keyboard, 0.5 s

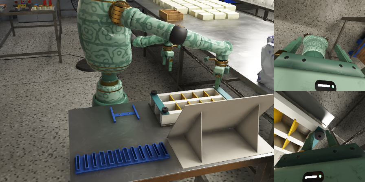R 453 655 1304, 0 100 0, 45 0 89, 42. L 214 709 1699, 0 100 0, 24 0 -97, 110. Base. Camera 1545, 0 47 88, 100 -1 0

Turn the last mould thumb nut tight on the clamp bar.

R> e36 x21
